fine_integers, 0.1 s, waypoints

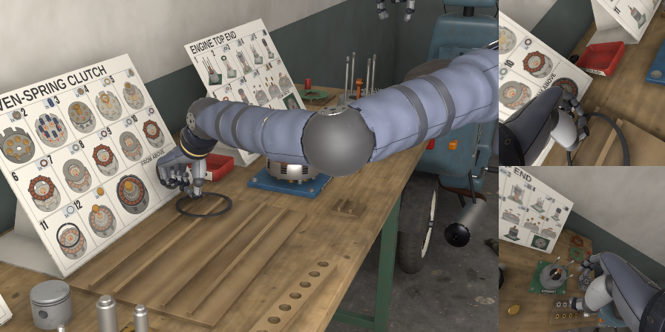R 551 -247 293, 0 0 -100, 100 -3 0, 54, tips 15 12 125, 24 81 126, 6 82 125, -10 40 66, -22 39 59. L 565 458 12, 0 0 -100, -98 19 0, 0, tips 17 -36 106, 19 -53 108, 6 -43 66, -9 -40 59, -21 -40 53. Base. Camera -293 1191 532, 64 -67 -37, -73 -69 0
55150,-24726,29270,22585,21818,-50,5427,1496,1219,12451,2351,8121,12584,582,8172,12548,-1003,4039,6576,-2170,3879,5942,56452,45774,1162,-19950,24260,-20,0,1747,-3561,10630,1889,-5289,10810,648,-4333,6634,-949,-4049,5864,-2123,-4028,5343,0,0,0

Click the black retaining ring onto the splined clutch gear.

55158,-24752,29275,22585,21818,-52,5497,1435,1108,12449,2447,8111,12580,578,8216,12546,-1011,4042,6502,-2145,3872,5944,56466,45782,1293,-19944,24213,-9,87,1765,-4356,10228,1992,-4594,10401,642,-4332,6525,-955,-4106,5740,-2089,-4049,5219,2,0,-2
